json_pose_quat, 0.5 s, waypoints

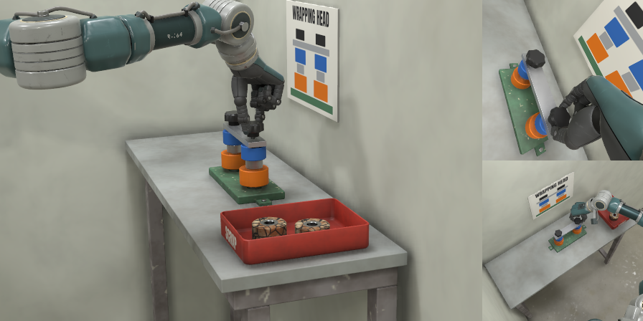R 518 -438 136, -1 0 -100, 93 36 -1, 17, tips 13 25 124, 15 68 125, 7 45 63, -10 43 55, -22 42 51. Base. Camera -350 -1557 455, 58 77 -26, 79 -61 -3
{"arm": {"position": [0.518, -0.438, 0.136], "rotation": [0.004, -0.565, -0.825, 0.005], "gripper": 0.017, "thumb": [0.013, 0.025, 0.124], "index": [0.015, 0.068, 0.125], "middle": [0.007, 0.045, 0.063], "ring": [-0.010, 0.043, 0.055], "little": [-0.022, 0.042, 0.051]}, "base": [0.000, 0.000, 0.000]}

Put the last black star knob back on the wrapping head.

{"arm": {"position": [0.520, -0.436, 0.136], "rotation": [0.001, -0.869, -0.495, 0.003], "gripper": 0.002, "thumb": [0.018, 0.047, 0.118], "index": [0.018, 0.047, 0.119], "ring": [-0.010, 0.044, 0.055], "little": [-0.021, 0.042, 0.051]}}
